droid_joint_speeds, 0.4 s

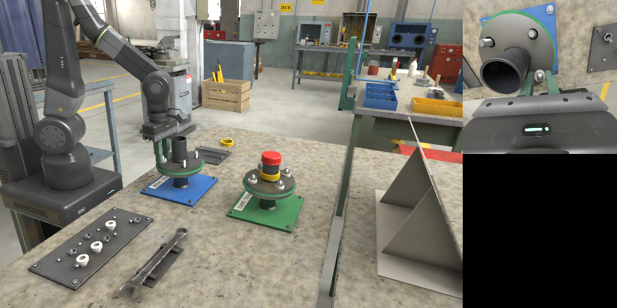R joints -27 17 113 0 50 31, 376 89 117, 0 0 -100, -7 -100 0, 24. Torso joints 462. Base. Camera 910 -653 523, -35 85 -40, 92 39 3

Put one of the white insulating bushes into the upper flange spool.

[0.00, 0.01, 0.00, 0.00, 0.00, -0.94, 1.00, -0.001, 0.000, 0.000, 0.000]
